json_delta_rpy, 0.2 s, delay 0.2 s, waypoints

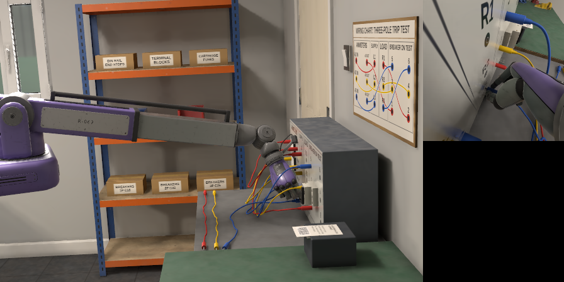R 876 -216 867, 48 -1 -88, -33 -93 -17, 0, tips 20 41 120, 16 67 123, 7 34 80, -8 30 74, -17 31 65. Base. Camera 26 -1797 1391, 33 93 -18, 94 -34 -5

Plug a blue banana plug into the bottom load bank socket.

{"arm": {"position": {"x": -0.5, "y": 0.3, "z": -0.2}, "rotation": {"roll": 0.4, "pitch": -0.1, "yaw": 0.2}, "grip": 0.11, "thumb": {"thumb_x": -5.3, "thumb_y": -13.9, "thumb_z": 1.3}, "index": {"index_x": -1.2, "index_y": 3.7, "index_z": -0.1}, "middle": {"middle_x": 0.0, "middle_y": 1.8, "middle_z": 5.8}, "ring": {"ring_x": 0.0, "ring_y": 1.2, "ring_z": 3.6}, "little": {"little_x": -0.2, "little_y": 1.4, "little_z": 3.8}}, "base": {"forward": -0.2, "left": -0.5, "turn_left": 0.0}}
